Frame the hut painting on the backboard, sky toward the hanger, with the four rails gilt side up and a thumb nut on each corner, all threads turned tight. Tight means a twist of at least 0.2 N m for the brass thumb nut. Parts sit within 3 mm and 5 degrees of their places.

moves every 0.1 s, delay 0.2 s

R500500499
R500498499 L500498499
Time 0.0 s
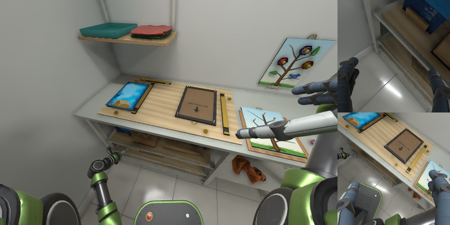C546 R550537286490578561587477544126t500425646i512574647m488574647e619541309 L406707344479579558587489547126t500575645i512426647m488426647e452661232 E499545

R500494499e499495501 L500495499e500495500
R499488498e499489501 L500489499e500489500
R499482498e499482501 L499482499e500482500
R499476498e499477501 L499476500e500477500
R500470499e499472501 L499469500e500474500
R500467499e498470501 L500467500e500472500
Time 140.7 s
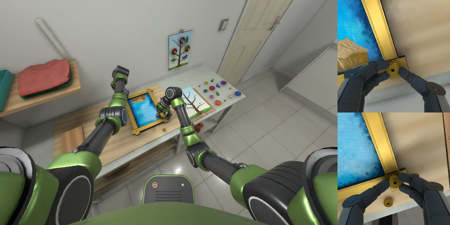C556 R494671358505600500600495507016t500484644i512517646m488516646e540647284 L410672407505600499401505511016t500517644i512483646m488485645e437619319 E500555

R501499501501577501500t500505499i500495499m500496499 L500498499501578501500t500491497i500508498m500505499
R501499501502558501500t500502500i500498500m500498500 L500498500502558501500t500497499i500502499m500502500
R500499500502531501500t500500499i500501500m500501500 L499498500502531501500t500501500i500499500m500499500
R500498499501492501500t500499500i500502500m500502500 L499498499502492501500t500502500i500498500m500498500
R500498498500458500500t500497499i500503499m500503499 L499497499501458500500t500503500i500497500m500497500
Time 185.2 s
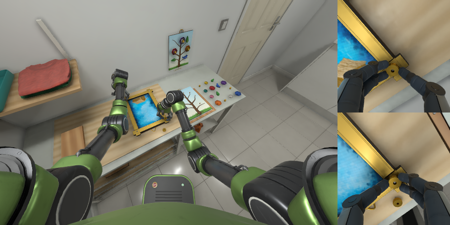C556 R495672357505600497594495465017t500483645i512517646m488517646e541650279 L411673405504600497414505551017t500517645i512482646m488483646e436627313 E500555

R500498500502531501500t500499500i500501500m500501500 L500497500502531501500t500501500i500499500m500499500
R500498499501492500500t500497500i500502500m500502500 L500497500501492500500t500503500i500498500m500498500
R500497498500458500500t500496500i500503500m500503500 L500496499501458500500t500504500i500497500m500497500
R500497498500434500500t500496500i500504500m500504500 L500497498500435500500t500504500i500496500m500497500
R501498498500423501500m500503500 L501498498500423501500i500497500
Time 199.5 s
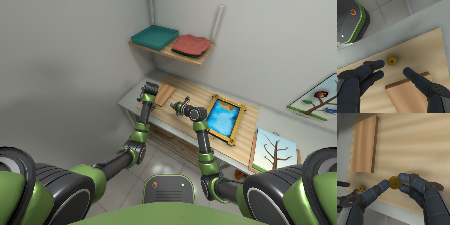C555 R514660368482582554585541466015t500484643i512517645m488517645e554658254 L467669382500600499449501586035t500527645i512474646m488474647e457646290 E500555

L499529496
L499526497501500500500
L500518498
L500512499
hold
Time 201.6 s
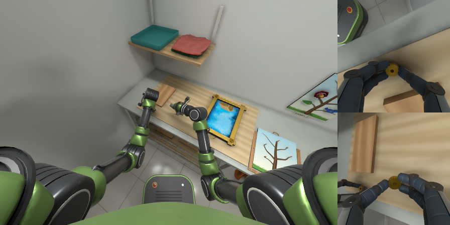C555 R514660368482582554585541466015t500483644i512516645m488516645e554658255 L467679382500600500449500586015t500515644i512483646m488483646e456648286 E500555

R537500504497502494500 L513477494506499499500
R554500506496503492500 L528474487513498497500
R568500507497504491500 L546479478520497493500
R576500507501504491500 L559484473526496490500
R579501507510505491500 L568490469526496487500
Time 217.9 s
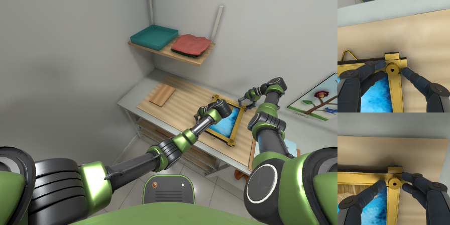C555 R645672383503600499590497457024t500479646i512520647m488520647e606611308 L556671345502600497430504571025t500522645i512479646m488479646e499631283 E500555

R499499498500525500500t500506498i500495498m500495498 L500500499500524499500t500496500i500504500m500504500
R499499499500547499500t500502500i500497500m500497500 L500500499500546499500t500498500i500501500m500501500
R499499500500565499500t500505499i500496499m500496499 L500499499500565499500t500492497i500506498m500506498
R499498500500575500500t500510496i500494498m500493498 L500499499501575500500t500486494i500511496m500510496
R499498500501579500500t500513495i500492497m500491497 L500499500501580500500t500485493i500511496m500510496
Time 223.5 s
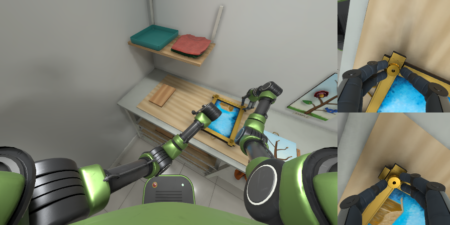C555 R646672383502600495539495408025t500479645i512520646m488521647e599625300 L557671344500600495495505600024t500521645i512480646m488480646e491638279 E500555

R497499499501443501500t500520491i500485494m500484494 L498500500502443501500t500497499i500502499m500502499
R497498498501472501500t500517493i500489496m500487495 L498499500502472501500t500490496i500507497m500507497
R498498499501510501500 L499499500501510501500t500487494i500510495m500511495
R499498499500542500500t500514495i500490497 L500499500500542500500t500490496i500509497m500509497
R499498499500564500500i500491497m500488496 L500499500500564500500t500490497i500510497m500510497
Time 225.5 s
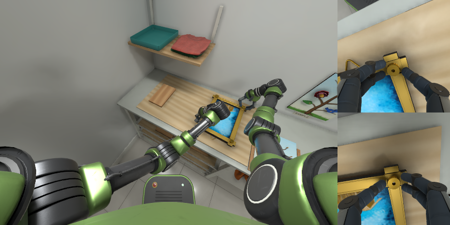C556 R645672383504600498587496451029t500476645i512522646m488523646e605613307 L556672344502600496435504576030t500524645i512477647m488477646e498632282 E500555

Ri500501500
L499499499
hold
Rt500504500i500496500m500495500 Lt500496500i500504500m500504500
R499498498500501500500i500495500 L499499499500501500500i500505500m500505500
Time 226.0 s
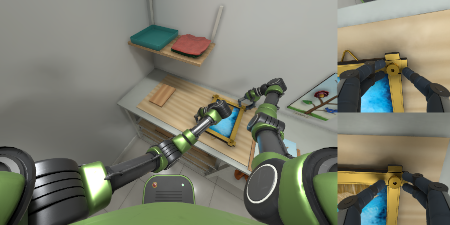C555 R645672383503600499591497458031t500475645i512524646m488524647e606611307 L556672344503600497429504570031t500525645i512476647m488476646e499631283 E500555

R499498498500502500500t500504500i500495500m500494500 Lt500495500i500505500
Rt500504500i500495500 L498499498500502500500t500495500i500505500m500505500
R499498499500506500500t500505499i500496499m500495499 L499499498500506500500t500495499i500504499m500504499
R499499499500524500500t500511496i500492497m500491496 L499499499500525500500t500489496i500509497m500509497
R499499500500546499500t500509497i500494498m500492497 L500499499500546500500
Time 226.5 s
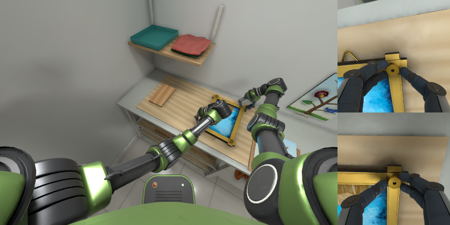C555 R645672383503600499590497456020t500481645i512518646m488518647e606612307 L556672344502600497431504572020t500519645i512482647m488482647e498631283 E500555

R500498500500565499500 L500499499500565500500t500490496i500508497
R500498500500575500500t500509497i500495499m500492498 L500499499500575500500
R500498500501580500500 L500499499501580500500
R500498500502577500500t500507498i500496499m500494498 L500499500501577499500t500493498i500505499m500505499
R499498500502558499500t500502499i500499499m500498499 L499499500502558499500t500497500i500502500m500502500
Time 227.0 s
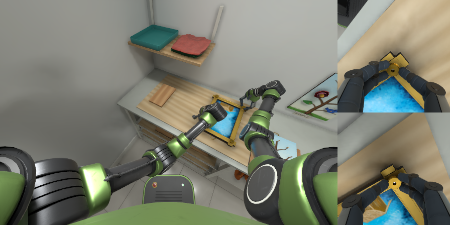C556 R646672383501600495533495406017t500482645i512516646m488517647e599626300 L557672344499600494501506600017t500518645i512484646m488484646e491639279 E500555

R498497500502531499500t500499500i500501500m500501500 L499498500502531498500t500501500i500499500m500499500
R498497500501492500500t500498500i500502500m500502500 L498498500501492499500t500502500i500498500m500498500
R498496499500458500500t500497500i500503500m500503500 L497497500500458499500t500503500i500497500m500497500
R498497498500434500500t500496500i500504500m500504500 L498497500500435500500t500504500i500496500m500496500
R498497498500423500500t500503501i500498501m500497500 L498498500500423500500t500501500i500502500m500503500
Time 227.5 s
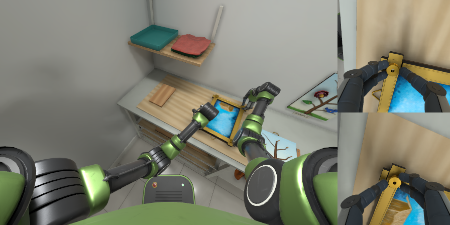C555 R646672383501600495509495401023t500479645i512519646m488520647e596630298 L557672344498600495524505597023t500521645i512481646m488480646e488641278 E500555

R498499499501419501500t500507498i500494499m500493498 L499499499501419500500t500493498i500506499m500506499
R498499499501422502500t500502500i500498500m500497500 L498500499502422501500t500498500i500503500m500503500
R497499499502443502500t500505498i500497499m500497499 L498500500502443501500
R497498498501472502500t500512496i500493497m500492497 L498499500502472501500t500493498i500506498m500507498
R497498499501510501500t500517493i500488495m500488495 L499499500501510500500t500484494i500512496m500514495
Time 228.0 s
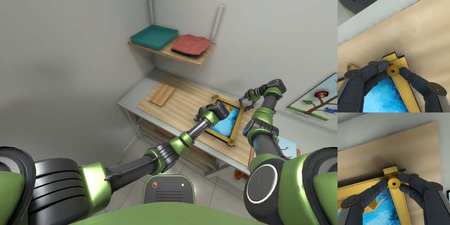C556 R646672383504600497584495446019t500481645i512517646m488517646e605614306 L556672344502600496439505579020t500520645i512483646m488482647e497633282 E500555

R499498499500542500500t500514494i500490496 L500499500500542500500t500485493i500513495
R499498499500564500500t500511496i500492498m500489497 L500499500500564500500t500487495
R499498499500575500500t500512496i500492498 L500499500500575500500t500489496i500511496m500511496
R499498499501580500500 L500498499501580500500i500510497
R499498500502578500500t500509497i500494498m500492497 L500498500501578499500t500492498i500507498m500508498
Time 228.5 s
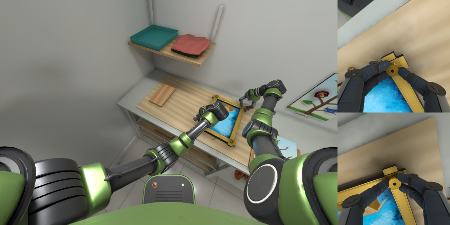C556 R646672383502600496553495415016t500483644i512515646m488517646e601623301 L556672344500600495480505598016t500517644i512484646m488483646e493637279 E500555

R499498501502559499500t500503499i500498499m500497499 L500498500502558499500t500497499i500502499m500503499
R498498501502532499500t500499500i500501500m500501500 L500498500502531498500t500500499i500499500m500499500
R498497501501492499500t500498500i500502500m500502500 L499498500501492499500t500502500i500498500m500498500
R498496500501459500500t500497500i500503500m500503500 L498497500500458499500t500503500i500497500m500497500
R498496499500435500500t500496500i500503500m500503500 L498497500500435500500t500503500i500497500m500497500
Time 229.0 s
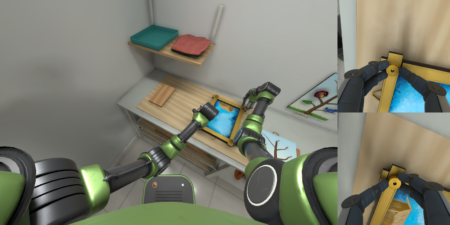C555 R646672383500600496489496401020t500481645i512517646m488519647e595630298 L557672345497600497544504590020t500519644i512482646m488481647e487642278 E500555

R498497499501424500500 L499498500501423500500
R498498499501419500500i500503500m500503500 L499499499501419500500t500502501i500496500m500497500
R498499499502422501500t500498500i500503500 L499500499502422500500t500502501
R497499499502442502500t500498501i500503500m500502500 L498500500502442501500t500503501
R497498499502466502500 L498499500501466501500m500499500
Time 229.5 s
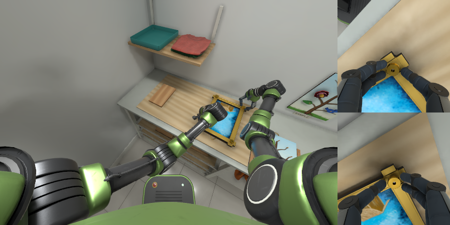C555 R646672383504600496574495433028t500477645i512521646m488523647e603618304 L556672344502600495453505588028t500523645i512478646m488477647e495635281 E500555

R497498499501485501500 L498499500501485501500i500499500
Ri500501500
hold
hold
R498499498500501500500t500504500i500497500m500496500 L499499498500501500500t500496500i500504500m500505500
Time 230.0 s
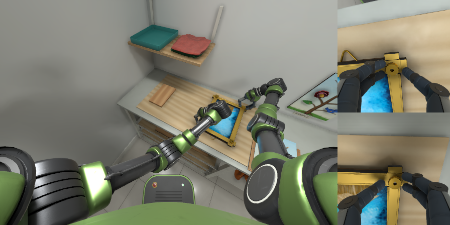C555 R645672383503600499591497458031t500475646i512524646m488524647e606612307 L556672344502600497429503570031t500525645i512476646m488476647e499631283 E500555

R498499497500502500500t500505500i500496500m500495500 Lt500495500i500505500
Rt500505500i500496500m500495500 L499499497500502500500t500495500m500506500
R499499497500506500500t500504500i500496500m500496500 L499499498500506500500t500496500i500505500
R500498499500524500500t500501500i500501500m500499500 L500499499500525499500t500495498i500504499m500505498
R500498500500546499500t500505498i500497499m500496498 L500499499499546499500t500491496i500507497m500508497
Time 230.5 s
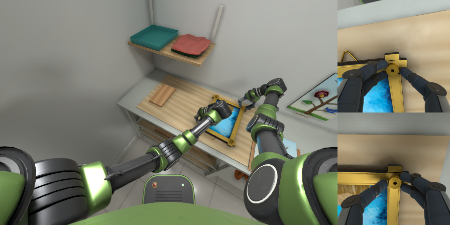C555 R645672382503600499590497456021t500481646i512520646m488519647e605613307 L556672344502600497430503572021t500519645i512481646m488482647e498631282 E500555

R499499500500565500500t500510496i500494498m500492497 L500499500500565500500t500493497i500505498m500506498
R499498500500575500500m500493498 L500499499500575500500
R499498500501580500500 L500498499501579500500t500491497i500506498m500507498
R500498500501577500500t500506498i500497499m500495499 L500498499501577499500t500492497i500505498m500506498
R499497500502558499500t500502500i500499500m500498500 L500498500502558499500t500497499i500501499m500502499
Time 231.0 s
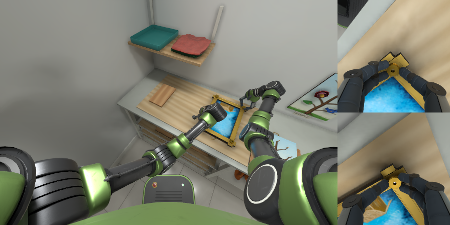C556 R646672382501600495533495406017t500483645i512517645m488517646e599626300 L557672344499600495501506600017t500518644i512483646m488484646e491639278 E500555

R499497500502531499500t500499500i500501500m500501500 L499498500502531498500t500501500i500499500m500499500
R498497499501492500500t500498500i500502500m500502500 L499497500501492499500t500502500i500497500m500498500
R498497499500458500500t500496500i500503500m500503500 L498497500500458499500t500504500i500497500m500497500
R498497498500434500500t500496500i500504500m500503500 L498497500500435500500i500496500m500497500
R498498498501423500500t500502501i500498501m500497500 L498498500500423500500t500498501i500502501m500502500
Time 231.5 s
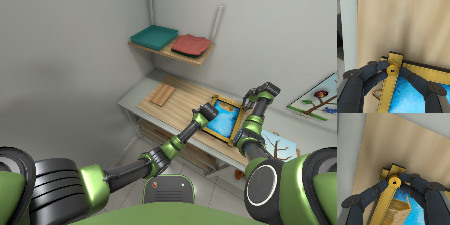C555 R646672383500600496501496400022t500480645i512519646m488519647e596630298 L557672344498600496533504594022t500521645i512481646m488481646e488641278 E500555

R498498499501419501500t500503499i500499500m500497499 L499499499501419500500t500497501i500503501
R498499499502422501500t500510496i500493498m500491497 L498500499502422501500t500497501
R497498499501443502500t500517493i500488496m500487496 L498500499502443501500t500497499i500502499m500503499
R497498499501472502500t500518492i500487495m500487495 L498499500501472501500t500489495i500507497m500509497
R498497499501510501500t500517493i500489496m500486495 L499499500501510500500t500484492i500512495m500513495
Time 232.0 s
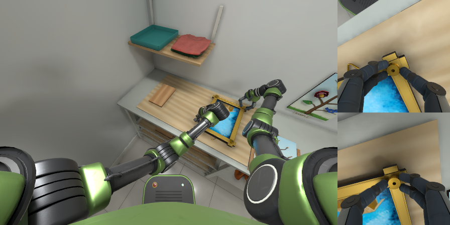C556 R645672382504600498584496446017t500482644i512516645m488516646e604616305 L556672344502600496439505579020t500519646i512482646m488482646e497633281 E500555

R499498499501542500500t500514495i500491497m500487496 L500499500500542500500t500487495i500510497m500512496
R499498500500564499500t500509497i500494498m500490497 L500499500500564500500t500489496i500510497
R499498500500575500500 L501498500500575500500i500510497
R499498500501579500500t500511496 L500498500501579499500
R499498500502577500500t500509497i500495498m500492497 L500498500501577499500t500491497i500507498m500508497
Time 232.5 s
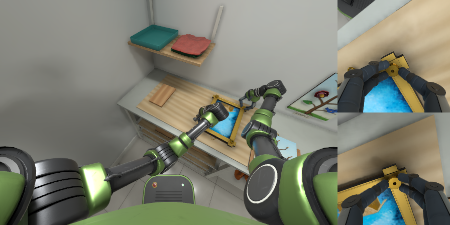C556 R646672382502600496552495415016t500483644i512516645m488516646e600624301 L556672344500600495480505598016t500517644i512484646m488484646e493637279 E500555

R499498500502558499500t500503499i500498499m500497499 L500498500502558498500t500497499i500502499m500503499
R499497500502531499500t500499500i500501500m500501500 L500498500502531499500t500501500i500499500m500499500
R498497500501492499500t500498500i500502500m500502500 L499497500501492499500t500502500i500498500m500498500
R498496499500458500500t500497500i500503500m500503500 L498497499500458500500t500503500i500497500m500497500
R498497499500435500500t500497500 L498497499500434500500t500503500i500497500m500497500
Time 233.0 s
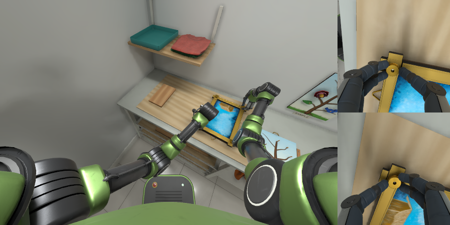C555 R646672383500600496489496401020t500481644i512518645m488518646e594631298 L557672344497600497544504590020t500519644i512482646m488482646e487642278 E500555

R499498498501423500500t500498500i500502500m500502500 L498498499501423500500
R498499499501419501500m500503500 L499499499501419500500
R498499498502422501500t500498501i500503501m500503500 L498500500502422501500t500502500i500498500m500498500
R497498499502442501500t500497501 L498500500502442501500t500502501i500498500m500498500
Ri500503501m500502500 L498499500502466501500t500503501i500498500m500498500
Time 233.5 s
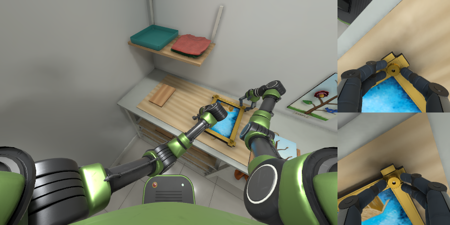C555 R645672382504600497580495440027t500477645i512522646m488522646e603619304 L556672344502600495445505583027t500522645i512478646m488478646e495635281 E500555

R497498499501485501500
Li500499500m500499500
hold
hold
hold
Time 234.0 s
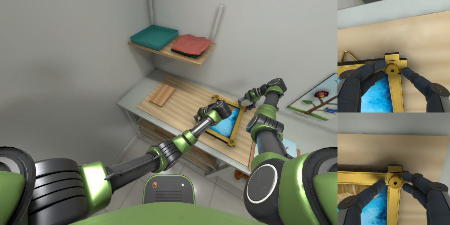C555 R645672382503600499591497458031t500476645i512524646m488524646e606613307 L556672344502600497429504571031t500525645i512477646m488477646e499631283 E500555

R499498499500501500500t500504500i500496500m500497500 Lt500496500i500503500m500504500
R500498498500502500500m500496500 L500500499500501500500t500495500i500504500m500505500
Rt500504500i500496500 L499500499500502500500t500495500
R500498498500506500500t500504500i500496500m500496500 L499499499500506500500t500496500i500504500m500504500
R499499500500524499500i500496500m500496500 L500499499500524500500t500499500i500500501m500501500
R499499500500546499500t500505498i500497499m500497499 L500499499500546500500t500495498i500504499m500504499
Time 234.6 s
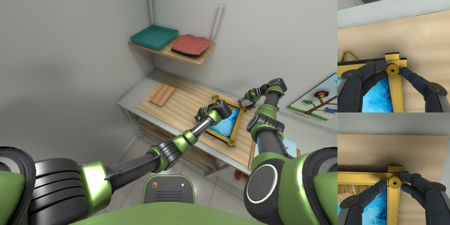C555 R645672382503600499590497456023t500480645i512520646m488520646e606613307 L556672344502600497430504571022t500520645i512480646m488481646e498632282 E500555

R499499500500565500500t500510496i500493498m500494498 L500500499500565500500t500490496i500507497m500508497
R499498500500575500500t500513495i500492497m500491497 L500499500500575499500t500487495i500510497m500510497
R500498500501580500500t500511496 L500499500500579499500i500508497m500508497
R499498500501577500500t500509497m500493498 L500498500501577499500t500491497i500506498m500506498
R499498500502558500500t500503499i500498499m500498499 L500498500502558499500t500497499i500502499m500502499
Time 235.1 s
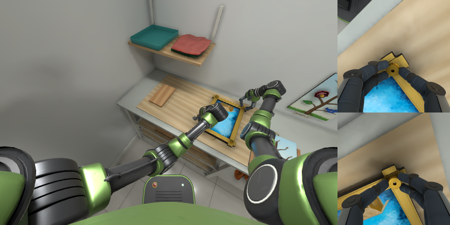C556 R646672382502600495543495410017t500483644i512516646m488517646e599626300 L557672344499600495490505599017t500517644i512483646m488484646e491639278 E500555

R499497500502531499500t500499500i500501500m500501500 L499498500502531499500t500501500i500499500m500499500
R498497500501492499500t500497500i500502500m500503500 L499497500501492499500t500503500i500498500m500498500
R498496499500458499500t500496500i500503500m500503500 L498497499500458499500t500504500i500497500m500497500
R498496498500434500500t500496500i500503500m500503500 L498497499500435500500t500504500i500496500m500497500
R498497498500423500500t500502501i500501501m500497501 L498498499500423500500t500497501i500503501m500503501
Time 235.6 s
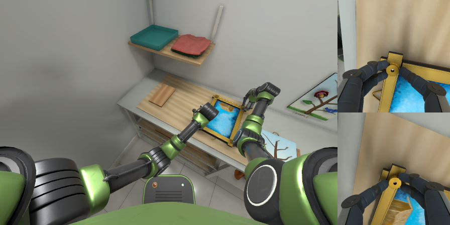C555 R646672383500600496494496400021t500481644i512519646m488520646e595630298 L557672344497600496540504592021t500520645i512481646m488481646e488641278 E500555

R498499499501419501500t500503501i500501501 L499499499501419500500t500496499i500503499m500504499
R498500499501422501500 L498500500502422501500t500499500i500502500m500502500
R497499499502443502500t500501499i500498499m500499499 L498500500502443501500t500497499i500502499m500502499
R497498498501472502500t500506497i500494498m500496498 L498499500502472501500t500490497i500506499m500507498
R498498499501510501500t500510496i500490497m500493497 L499499500501510500500t500483493i500512496m500513495
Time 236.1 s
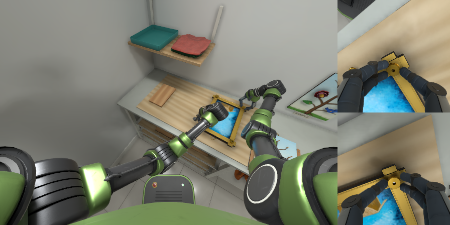C555 R646672382504600497580495440022t500480646i512521647m488518647e604615305 L556672344502600495445505583021t500520645i512482646m488482646e497633282 E500555

R499498499500542500500t500508497i500493498 L500499499500542500500t500489496i500509497m500511497
R500498500500564500500i500495499 L500499499500564500500t500491497m500509497
R499498500501575500500t500508497i500495498m500493497 L500499499500575500500i500508498
R499498500501579500500 L500499499501580500500
R499497500502577500500t500507497m500494498 L500499500501577499500t500492497i500506498m500507498
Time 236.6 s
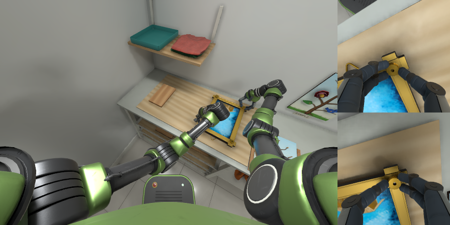C556 R646672382502600496560495420017t500482644i512516646m488517646e601623301 L557672344501600495470505595016t500517644i512483646m488484646e493637279 E500555

R499497501502558500500t500502500i500499500m500498500 L500499500502558499500t500497499i500502499m500502499
R499497501502531499500t500499500i500501500m500501500 L499499500502531499500t500501500i500499500m500499500
R498496500501492499500t500498500i500502500m500502500 L498498500501492499500t500502500i500498500m500498500
R498496499500458499500t500496500i500503500m500503500 L498497500500458499500t500503500i500497500m500497500
R498497498500434500500i500503500m500503500 L498497500500435499500t500503500i500496500m500497500
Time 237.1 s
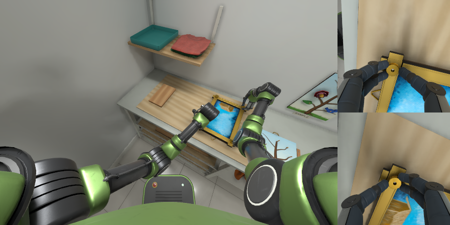C555 R646672383500600497489497401020t500481644i512518646m488519646e594631298 L557672344497600497544504590020t500519645i512482646m488482646e487642278 E500555

R498498498500423500500 L499498500501424500500t500503500i500497500m500497500
R498499499501419501500t500498500i500503500m500502500 L499499499501420500500m500497500
R498499499501422501500t500498500m500502500 L499500499501422501500t500502500i500499500m500497500
R497499499501442502500t500498501i500502500 L498500500502442501500i500498500
R497498499501466502500t500498501i500502501 L498499500502465501500t500502500
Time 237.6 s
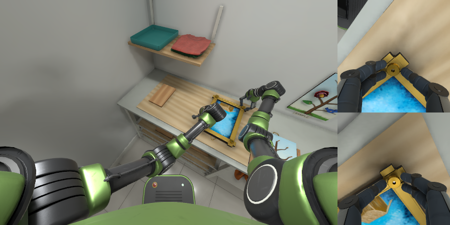C555 R646672382504600496566495425027t500477644i512522646m488522646e603619304 L556672344501600495463505593027t500523645i512478646m488478646e495635281 E500555

R497498498501485501500 Lt500502501
Rm500501500
hold
hold
R499498499500501500500t500504500i500495500m500496500 L500499499500501500500t500496500i500503500m500504500
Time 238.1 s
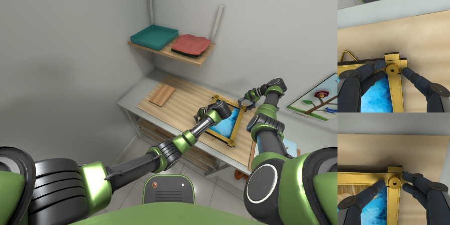C555 R645672382503600499591497458031t500475645i512524647m488524646e606612307 L556672344502600497429504570032t500525645i512476646m488477646e499631282 E500555

R499498498500502500500t500505500i500494500 Lt500495500i500504500
R498498498t500505500i500494500m500496500 L499499498500502500500t500495500m500504501
R498499498500506500500t500504500i500496500m500496500 L499499498500506500500t500495500i500504500m500504500
R499499499500524500500t500502499i500498499m500499500 L499499499499525500500i500504501
R499499500500546500500t500508497i500493497m500495498 L500499500499547500500t500498499i500501500
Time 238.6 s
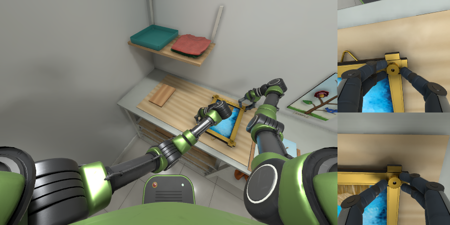C555 R645672382503600499590497456021t500480645i512519647m488519646e605613306 L556672344502600497430503572022t500520646i512480646m488481647e498632282 E500555

R500499500500565500500m500495498 L500500500500565500500t500493498i500503499m500505499
R499498500500575499500t500505498i500496499m500497499 L500499500500575499500t500490496i500506497m500507497
R499498500501580500500t500506498i500495499m500496499 L500499499501579499500t500491497m500506498
R499497500501577500500i500496499m500497499 L500499499501577499500t500493498i500505499
R499497500502558500500t500502500i500498500m500499500 L499498500502558499500t500498500i500501500m500501500
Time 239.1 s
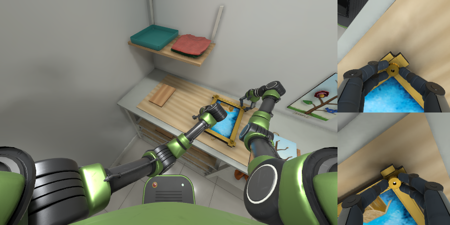C556 R646672382502600495533495406018t500482644i512517646m488517646e598627299 L557672344499600494501506600017t500518645i512483646m488484646e491639278 E500555

R499497500502531499500t500499500i500501500m500501500 L499498500502531499500t500501500i500498500m500499500
R498497500501492499500t500498500i500502500m500502500 L498497500501491499500t500503500i500497500m500497500
R498496499500458499500t500496500i500503499m500503500 L498497500500458499500t500504500i500496500m500497500
R498497498500434500500i500503499m500503500 L498497499500434500500t500505500i500495500m500496500
R499498498500423500500t500503501i500497500m500497501 L499498499500423500500t500497500i500503500m500503500
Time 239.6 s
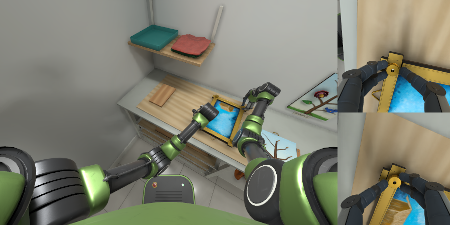C555 R646672382500600496501496400022t500480645i512519646m488519646e595630298 L557672344498600496533505594023t500521645i512480646m488481646e488641278 E500555

R498499499501419501500t500504499i500497500m500497500 L499499499501419500500
R498499499501422501500t500512496i500490498m500491498 L498500499502422501500i500504500
R497499498501443502500t500520491i500485494m500486494 L498500500502443501500t500499500i500499500m500501500
R497498498501472502500t500518492i500487495m500487495 L498500499501472501500t500494498i500502499m500503499
R498498498501510501500t500514495i500490497m500488496 L499499500501510500500t500490496i500506498m500507497
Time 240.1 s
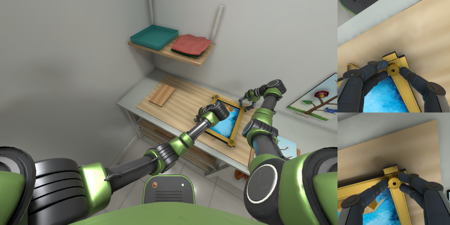C556 R645672382504600497584495446016t500483644i512515645m488517646e604616305 L556672343502600496439505579020t500519646i512481646m488482647e497633281 E500555

R499498499501542500500t500510497i500493498m500491497 L500499499500542500500t500489496i500508498m500509497
R499498499500564500500t500512496i500492498m500490497 L500499499500564500500t500493498i500505499m500506498
R499498500500576500500t500513495i500491497m500489496 L500499499500575500500
R499498500501580500500 L500499500501580500500t500492497i500505498m500506498
R499498501502578500500t500510497i500494498m500492498 L500498500501578499500t500494498i500504499m500505499
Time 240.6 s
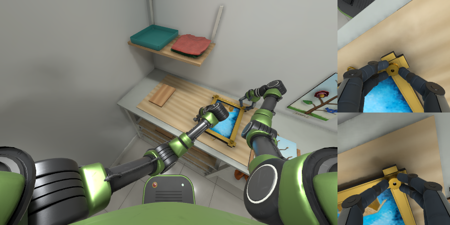C556 R646672382502600496553495415016t500483644i512515646m488517646e601624301 L557672343500600494479505598017t500517645i512482646m488484646e493637279 E500555

R498498501503559499500t500503499i500498499m500497499 L499498501502559498500t500498500i500501500m500502500
R498498501502533499500t500499500i500501500m500501500 L499498501502532498500t500501500i500499500m500499500
R497497501502493499500t500498500i500502500m500502500 L498498500501492499500t500502500i500498500m500498500
R498496500501459500500t500497500i500503500m500503500 L498497500500458500500t500504500i500497500m500497500
R498496499501435500500t500497500i500503500m500503500 L499497499500434500500t500504500i500496500m500496500
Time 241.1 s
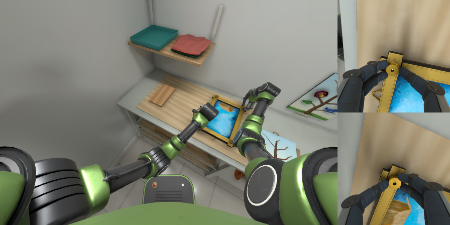C555 R646672382500600496489496401020t500481644i512517646m488519646e594631298 L557672344497600496544504590020t500519645i512481646m488482647e487642278 E500555

R498497499501424500500 L499497500501423500500t500504500i500498500
R499498499501420500500i500503500 L499499499502419500500t500503500i500498500m500497500
R498499499501422501500t500498500i500503500m500502500 L498500500502422501500
R498499499502442502500i500503500 L498500500502442501500t500502500
R497498499501465502500t500498501i500503501 Li500499500m500499500
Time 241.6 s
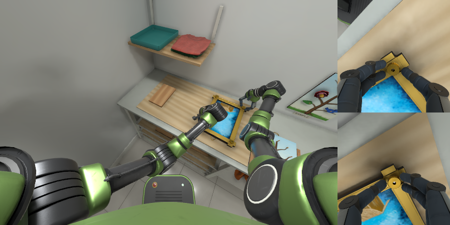C555 R646672382504600496574495433027t500478645i512521646m488522646e603619304 L556672344502600495453505588029t500524645i512477646m488477647e495635281 E500555

R497498499501485501500t500498501 L499499499501485501500
L499499498500495500500
Rm500501500
hold
Rt500504500i500495500m500497500 Lt500496500i500504500m500504500
